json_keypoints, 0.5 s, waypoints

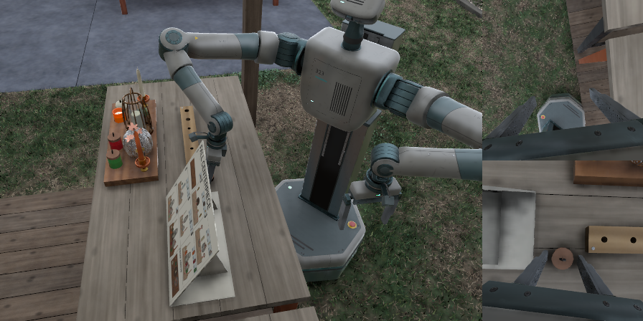R 544 -233 22, 14 -16 -98, -74 -68 0, 70. L 463 349 146, 0 2 -100, 74 -67 -1, 128. Base. Camera 1237 485 1065, -56 -45 -70, -63 77 2
{"right": {"points": [526.7, -213.9, 138.8, 577.0, -202.0, 21.5, 510.7, -263.1, 21.5]}, "left": {"points": [463.2, 346.3, 265.7, 518.3, 299.8, 144.7, 408.5, 398.4, 146.9]}, "base": [0.0, 0.0, 0.000]}

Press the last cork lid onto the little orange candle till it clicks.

{"right": {"points": [526.7, -213.5, 140.6, 565.6, -212.0, 23.3, 521.9, -252.3, 23.3]}, "left": {"points": [462.7, 347.9, 265.9, 517.3, 299.9, 145.3, 407.5, 398.5, 146.6]}, "base": [-0.3, -0.4, 0.000]}
